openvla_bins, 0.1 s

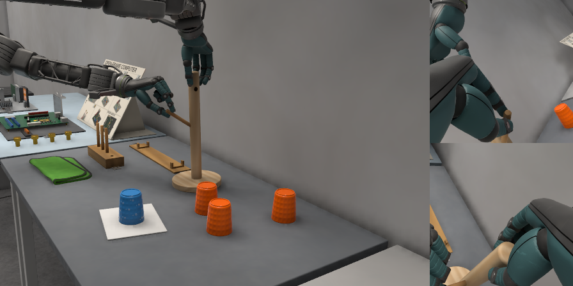R -58 -167 1197, -5 96 26, 38 -22 90, 22, tips 15 29 124, 21 67 125, 4 66 125, -12 62 121. L -122 -87 1195, 66 75 -4, -66 61 43, 0, tips 15 -36 124, 16 -56 126, 6 -45 64, -10 -43 56. Base. Camera 1262, 2 -96 -27

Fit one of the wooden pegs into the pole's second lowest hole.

128 128 128 128 128 128 70 128 126 128 128 130 128 128 130 128 128 130 128 128 128 128 128 128 128 7 128 130 128 128 127 128 128 128 128 128 128 128 128 128 128
